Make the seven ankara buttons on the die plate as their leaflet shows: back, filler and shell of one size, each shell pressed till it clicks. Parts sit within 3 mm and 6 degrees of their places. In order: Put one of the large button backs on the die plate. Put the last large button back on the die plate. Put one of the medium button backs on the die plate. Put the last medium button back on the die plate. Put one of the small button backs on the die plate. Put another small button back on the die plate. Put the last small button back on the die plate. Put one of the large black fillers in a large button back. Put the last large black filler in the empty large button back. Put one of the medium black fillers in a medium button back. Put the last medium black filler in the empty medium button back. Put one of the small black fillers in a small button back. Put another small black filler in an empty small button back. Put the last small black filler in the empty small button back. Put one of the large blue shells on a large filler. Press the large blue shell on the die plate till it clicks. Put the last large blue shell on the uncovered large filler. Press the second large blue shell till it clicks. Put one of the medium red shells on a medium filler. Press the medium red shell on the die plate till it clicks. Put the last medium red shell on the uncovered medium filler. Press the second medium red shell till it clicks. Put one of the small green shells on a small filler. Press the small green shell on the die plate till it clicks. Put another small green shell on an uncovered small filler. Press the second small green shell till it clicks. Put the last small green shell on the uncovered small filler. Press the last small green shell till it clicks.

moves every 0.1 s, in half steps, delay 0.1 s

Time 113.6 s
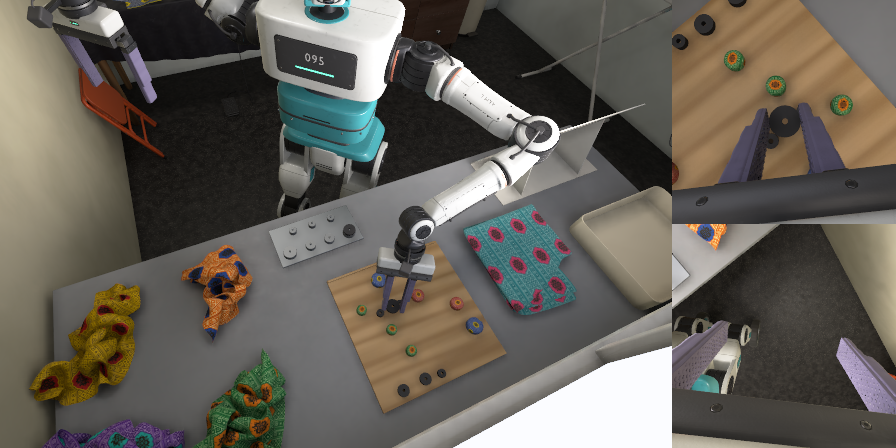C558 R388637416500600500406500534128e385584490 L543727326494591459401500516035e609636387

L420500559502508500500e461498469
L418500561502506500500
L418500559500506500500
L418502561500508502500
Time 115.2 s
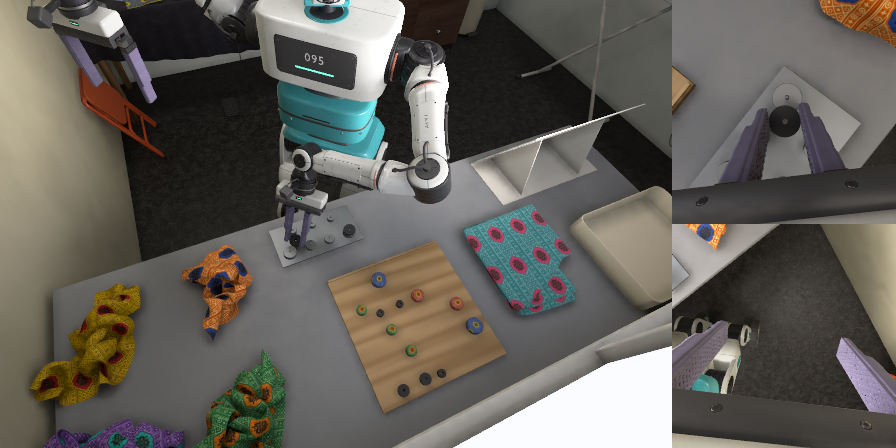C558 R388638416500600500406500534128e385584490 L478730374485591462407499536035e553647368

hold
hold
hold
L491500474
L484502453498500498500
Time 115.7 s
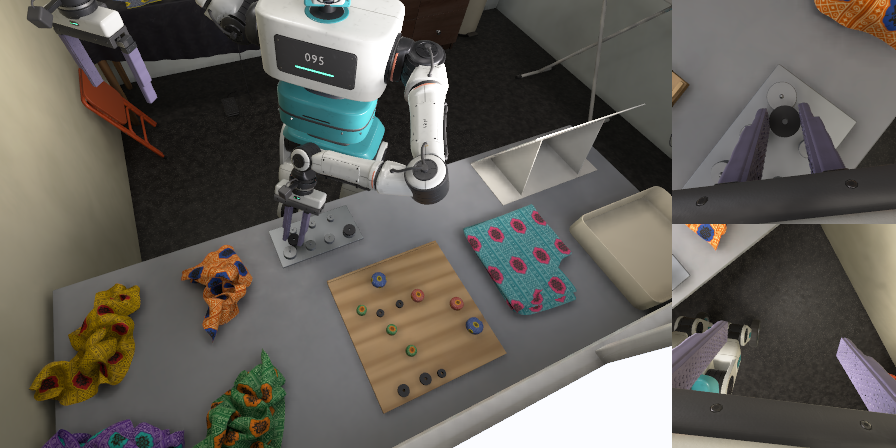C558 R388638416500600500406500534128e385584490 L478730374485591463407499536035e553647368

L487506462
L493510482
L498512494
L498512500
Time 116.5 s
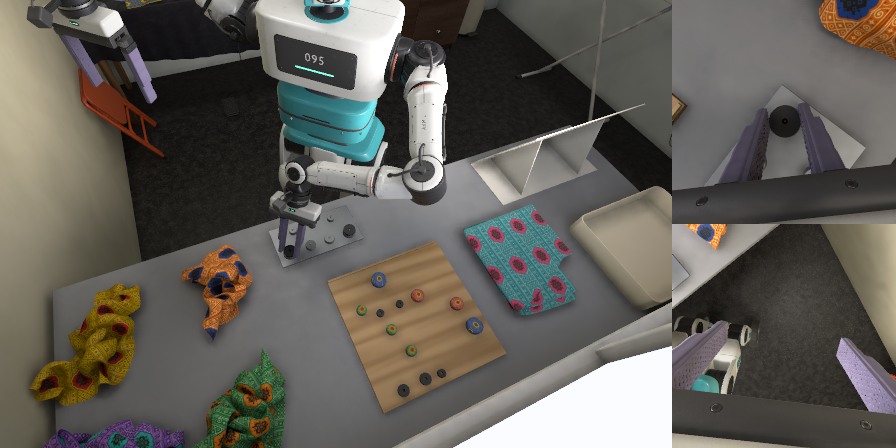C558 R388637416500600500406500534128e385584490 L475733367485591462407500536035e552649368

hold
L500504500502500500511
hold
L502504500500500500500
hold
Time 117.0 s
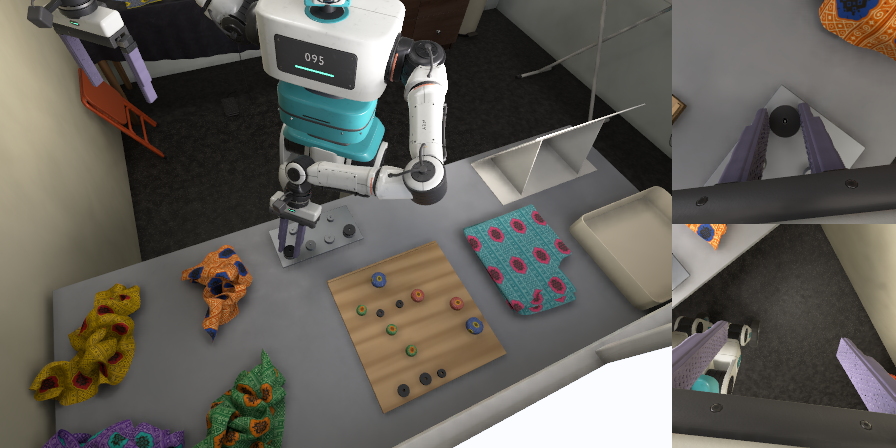C558 R388638416500600500406500534128e385584490 L475733367485591462407500536041e552649368

L500488500
L500470500e500476496
L502458496
L508456488
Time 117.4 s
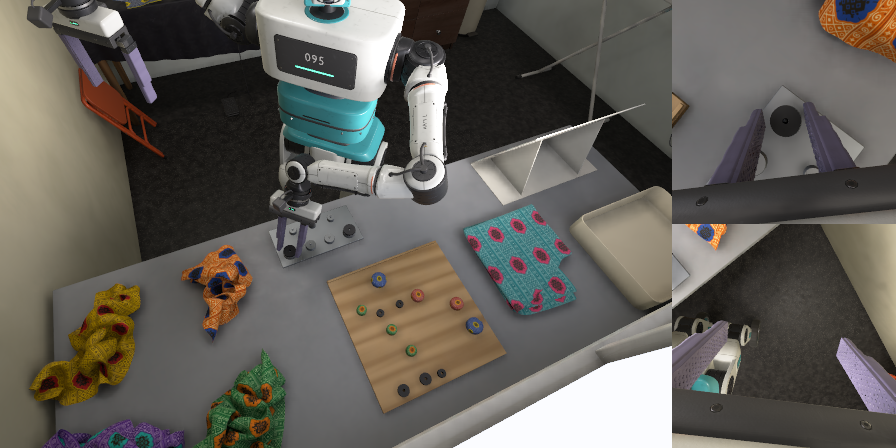C558 R388637416500600500406500534128e385583490 L475730367485591462407500536046e553645367

L523468473500498500495
L540484451
L552496434498498500500
L563500422
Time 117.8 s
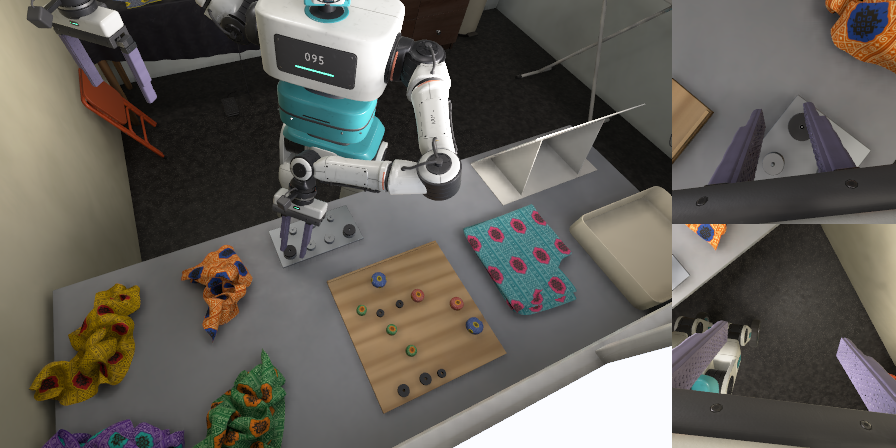C558 R388638416500600500406500534128e384584490 L480724361485591462406500535046e559642367

L567500420498498502500e572482508
L567500418498496502500
L565498418
L567500418498498500500
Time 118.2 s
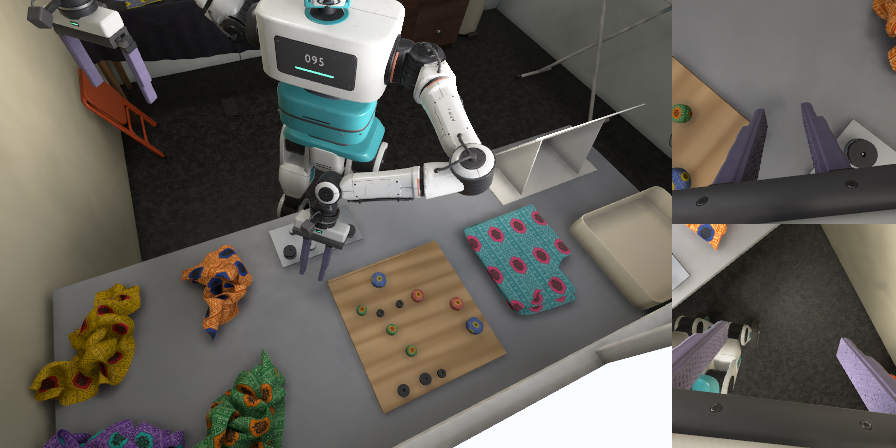C558 R388638416500600500406500534128e385584490 L496724341486591460406500533041e578639370

L567500418496496500500
L567500418e542492515
L565500418498498500500e534490513
L567500416496498502500e530496513
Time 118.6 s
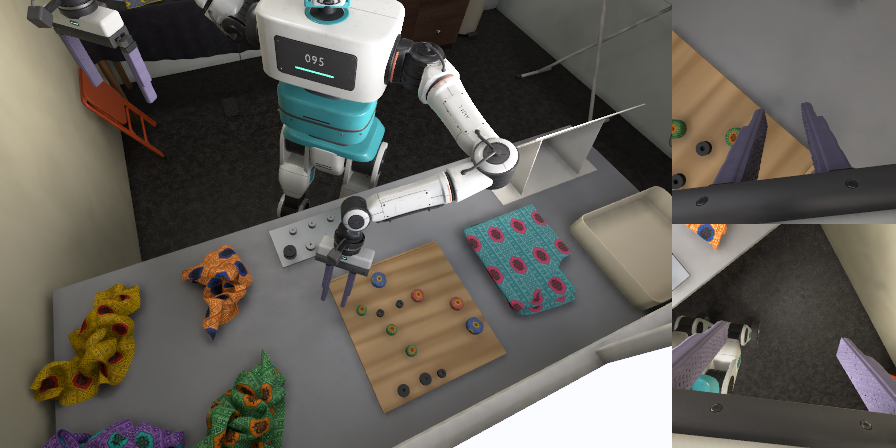C558 R388637416500600500406500534128e385583490 L510724324486590458405500532041e588637373

L567500418496496502500e528502513
L567498418e518502509
L565500418498496500500e512502506
L567500418496496500500e508502504
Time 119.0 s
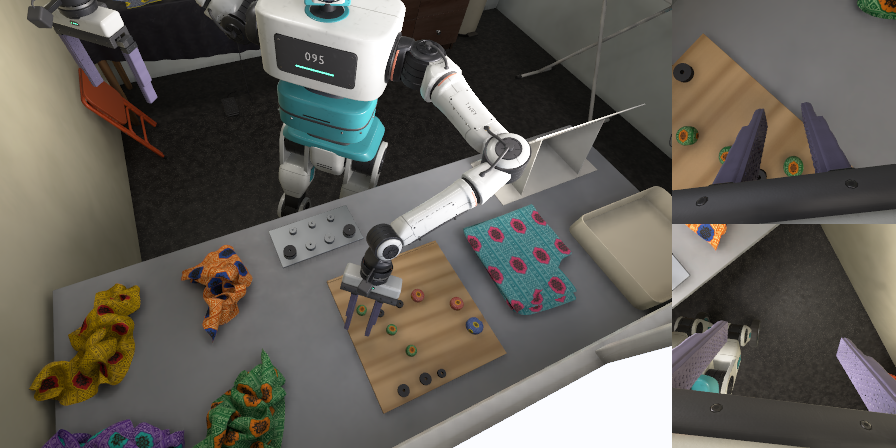C558 R388638416500600500406500534128e384583490 L525724305486589457404500530041e592638375

L567500418e502504502
L567496418496498500500
L563502422
L556512428498498500500
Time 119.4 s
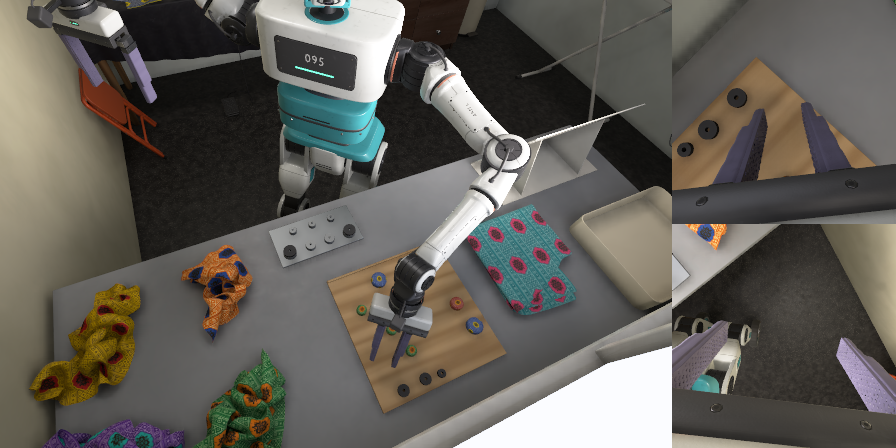C558 R388637416500600500406500534128e385584490 L538724290487588455404500528041e592639375

L548522442498496500500
L535530457
L519526475
L508514490498500500500
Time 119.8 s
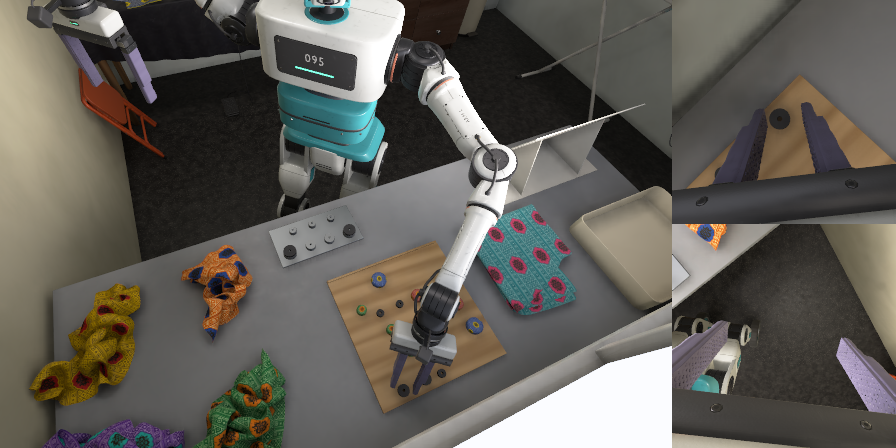C558 R388638416500600500406500534128e385584490 L548728277487588454404500526041e586644373

hold
hold
hold
L498520498
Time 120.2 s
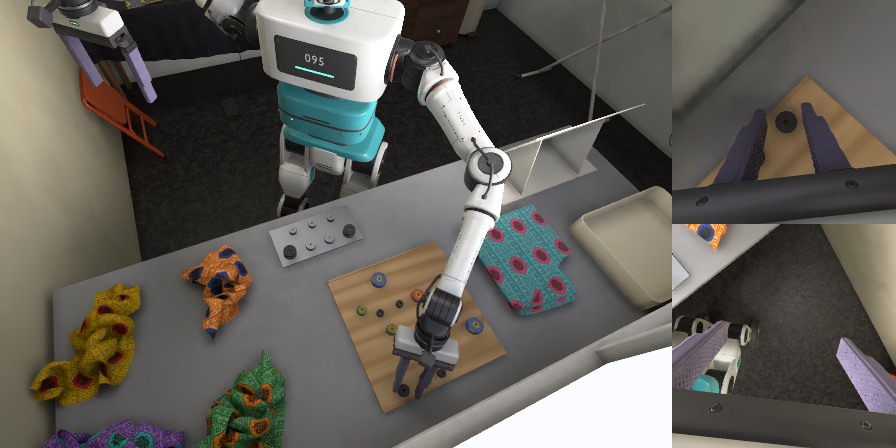C558 R388638416500600500406500534128e385584490 L549730276487588453404500526041e585646373

L498538498
L498536500
L500518500
hold
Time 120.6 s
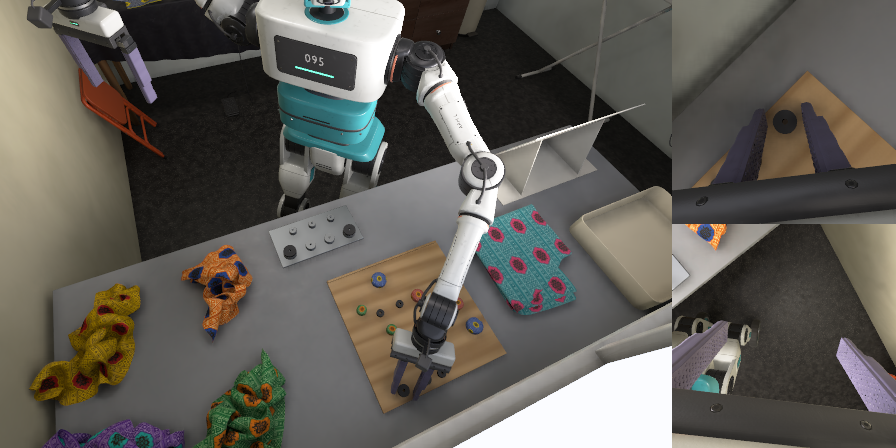C558 R388638416500600500406500534128e385584490 L549736275487588454404500526041e582649372

L500502500
L500500500500500500481
hold
L500500500
hold
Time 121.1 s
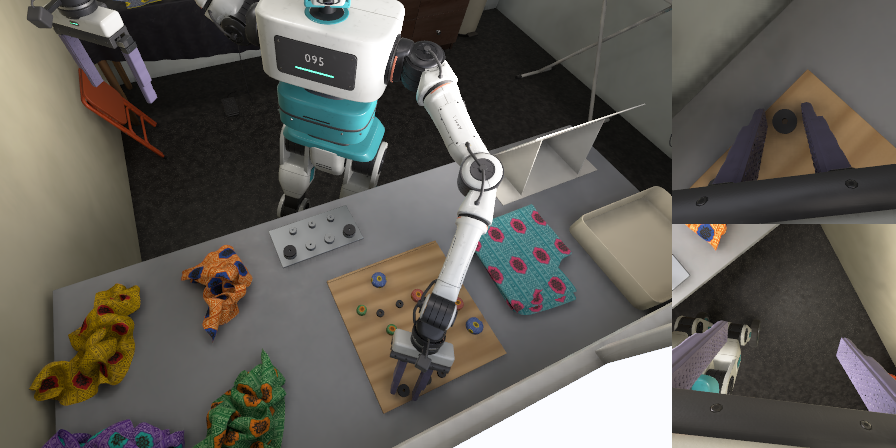C558 R388638416500600500406500534128e385584490 L549736276487588453404500526028e582649372

hold
hold
L500496500500500500492
L500480500
L500460502
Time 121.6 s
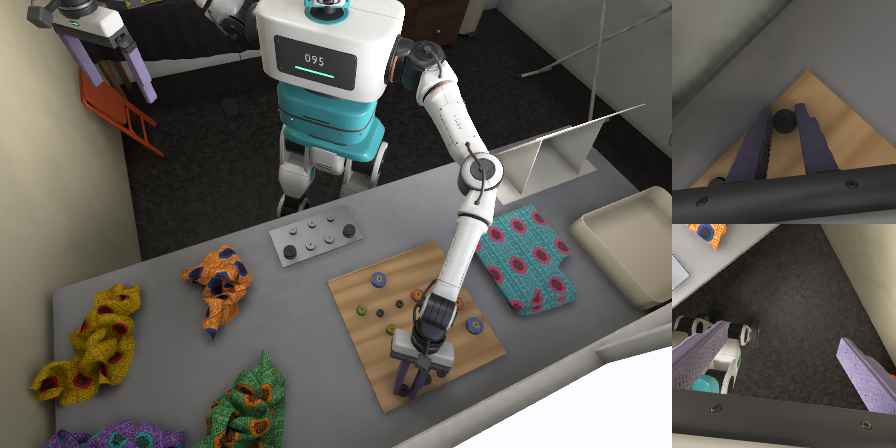C558 R388638416500600500406500534128e385584490 L549736276487588453404500526027e582649372

L496456510
L487462522
L477480543500502500500
L464494565
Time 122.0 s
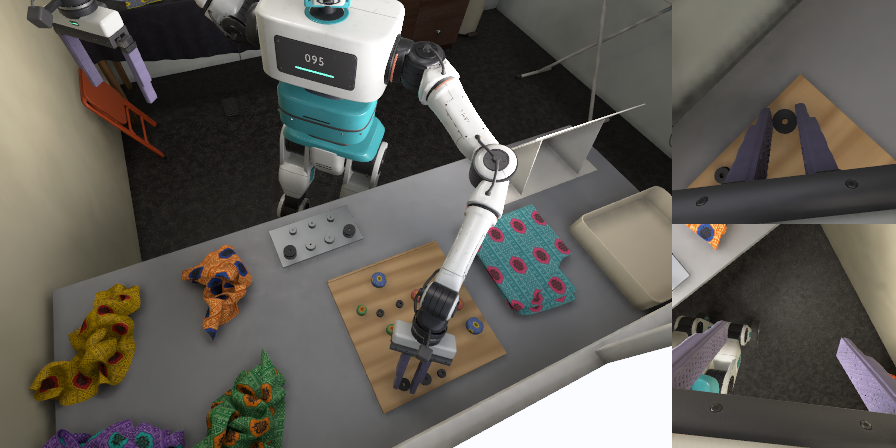C558 R388638416500600500406500534128e385584490 L547727279487587453404500526027e587644373

L455500581e534476515
L451500590502502500500
L449500594502504500500
L449504594502504500500
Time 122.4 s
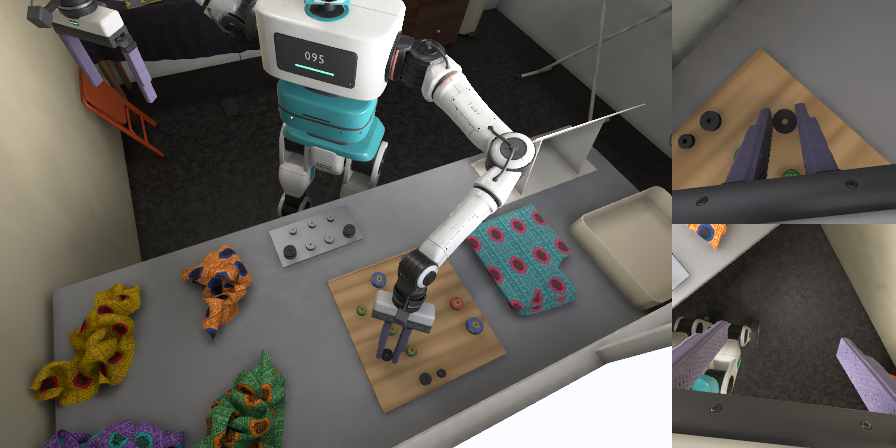C558 R388638416500600500406500534128e384583490 L536727300487587453404501528027e596639378

L449500592
L449500592502502500500
L449500592502504500500e502498500
L447502592e490500494
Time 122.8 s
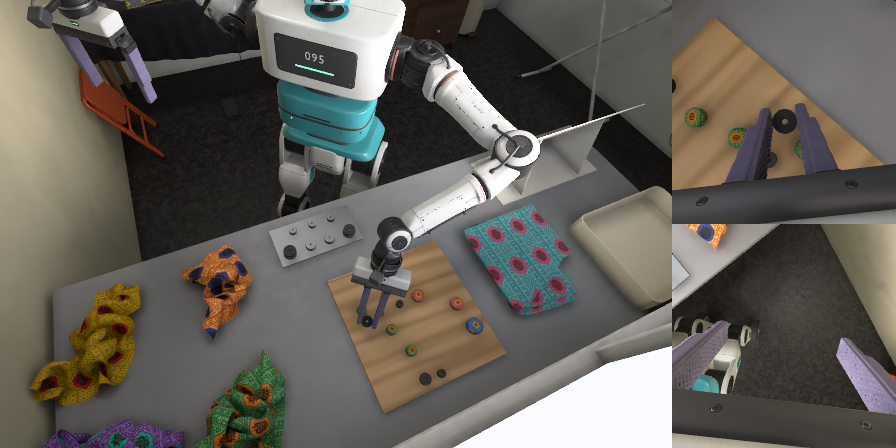C558 R388638416500600500406500534128e384583490 L525727320486587454405500530027e598639379

L447502594500502500500e486506492
L449500594500504500500e480508489
L449502592
L449502592502502500500
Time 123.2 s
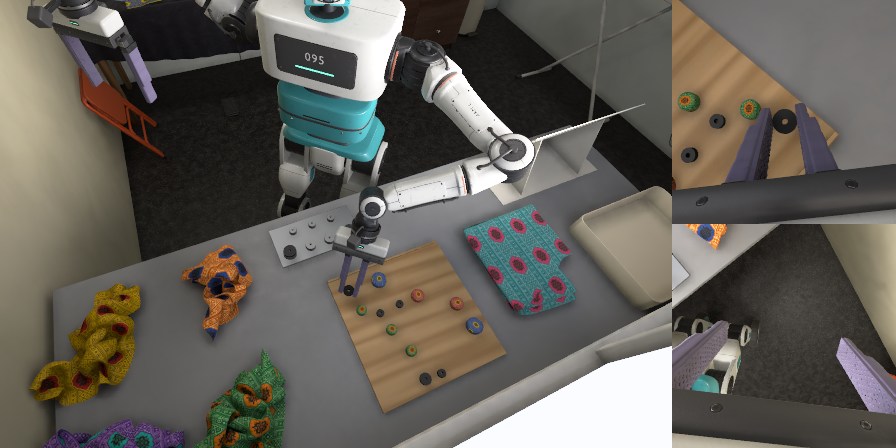C558 R388637416500600500406500534128e385583490 L515727338485587453405501532027e596640377

L447500592502502500500
L449500594502504500500e447516478
L449502592e437520478
L451502590500502500500e429526480
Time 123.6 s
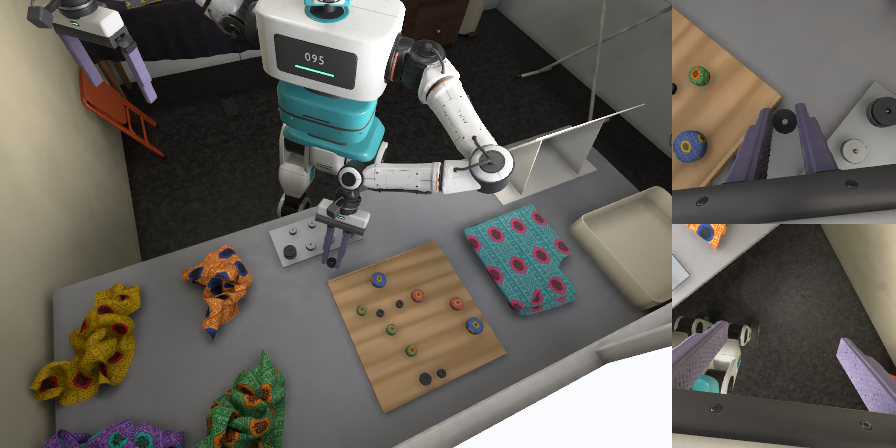C558 R388638416500600500406500534128e384583490 L502727360483587454406500534027e582645372

L453504586500502500500e425530483
L457508577500504500500e428530490
L468512559
L479514539
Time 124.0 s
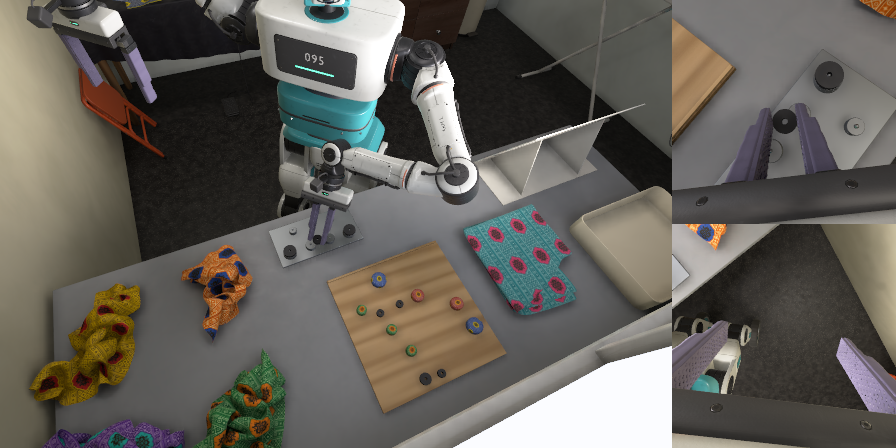C558 R388637416500600500406500534128e385583490 L493728377483587454407500536027e567652369

L489508518
hold
L500500500
hold
L498500496
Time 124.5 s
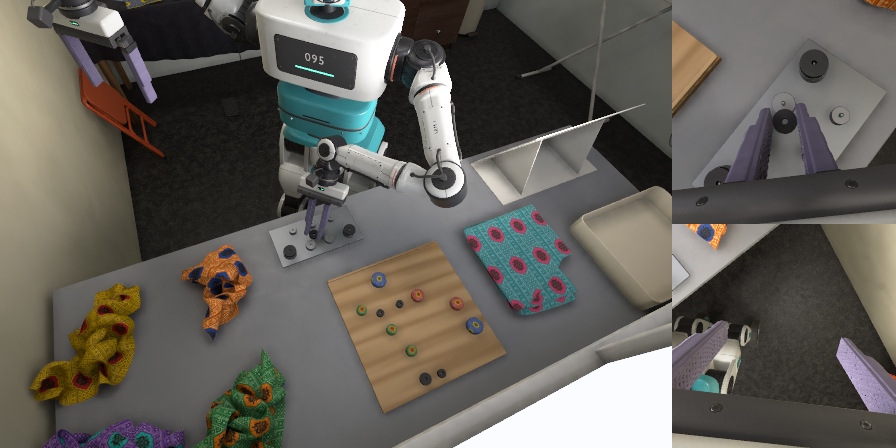C558 R388638416500600500406500534128e385584490 L492729379482587455407500536027e565653369

L493502480
L487504466
L489506472
L492508486
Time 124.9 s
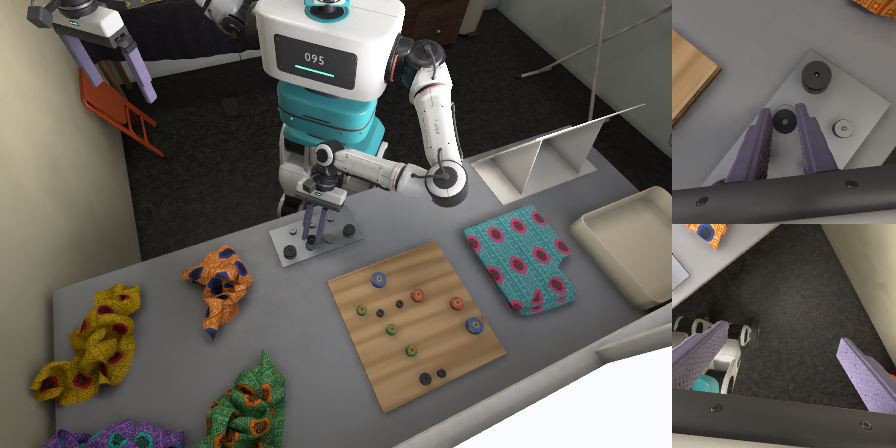C558 R388638416500600500406500534128e385584490 L490730374483588455407500536027e565653369

L498512496
L500514500
L500512500
L500508500
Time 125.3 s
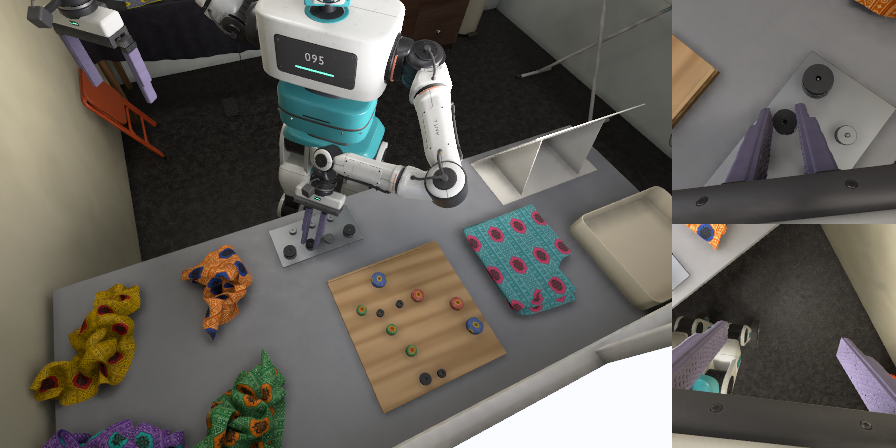C558 R388638416500600500406500534128e384584490 L490733373483587455407500536027e565654370

L500504500
hold
hold
L500504500500500500510
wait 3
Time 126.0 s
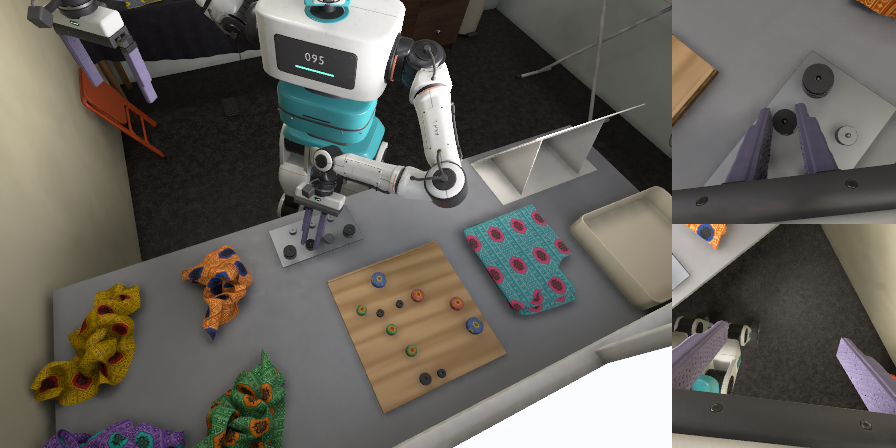C558 R388638416500600500406500534128e385584490 L490733373482587454407500536031e565654370

hold
hold
L500490500
L500472500
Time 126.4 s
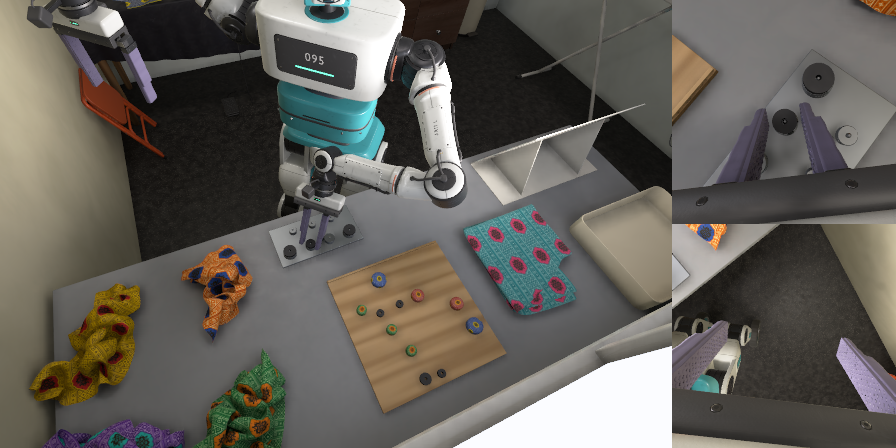C558 R388638416500600500406500534128e385584490 L490733373482587455407500536037e565655370

L504458496e506472494
L508454488e518464493
L523466473502500498503e534468499
L540486451e560474506
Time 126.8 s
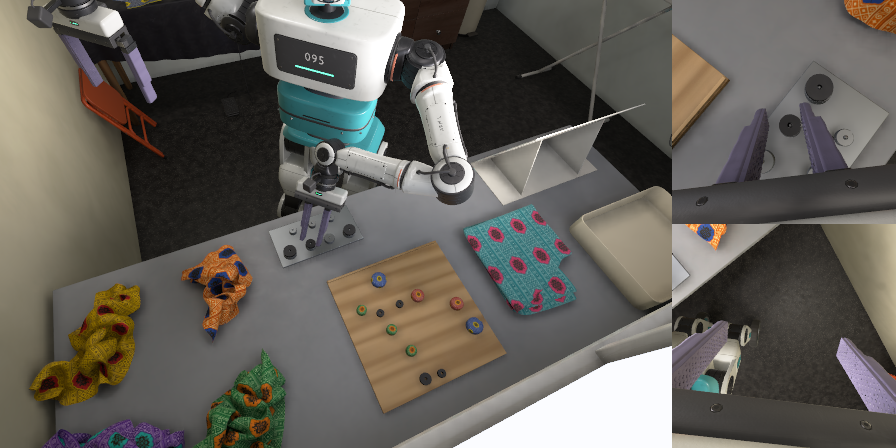C558 R388638416500600500406500534128e385583490 L491725372482587455407500536037e567649369

L552498434502502500500e580472515
L561502424502502500500
L565500418
L567500418502502498500
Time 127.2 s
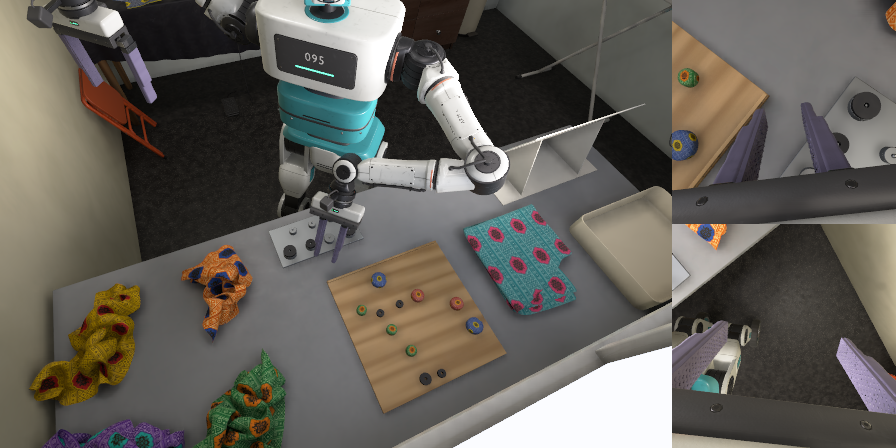C558 R388638416500600500406500534128e384583490 L505724355483588456407500537040e587642373

L567500418
L565500418502500500500e553478528
L565500418502500500500
L565500418502502498500
